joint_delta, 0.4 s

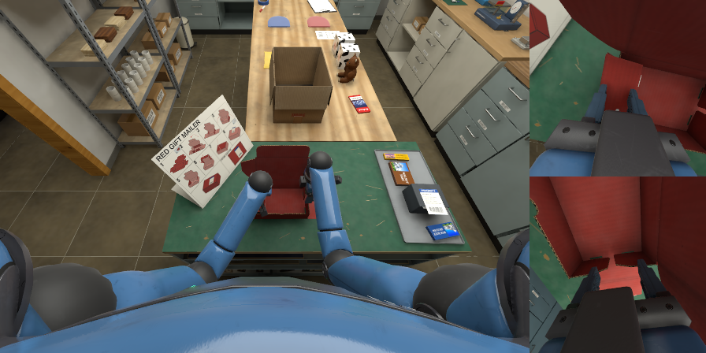R joints -5 10 96 0 -105 -87, 499 -180 80, 2 0 -100, 100 3 2, 69. L joints -31 7 100 -14 -93 30, 491 33 89, 32 9 -94, 4 -100 -8, 40. Torso joints 837. Base. Head 0 58. Camera 100 1 849, 53 0 -85, 0 -100 0

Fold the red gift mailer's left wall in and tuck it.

R501500481501511499501 L490514477479486490506 B500500500
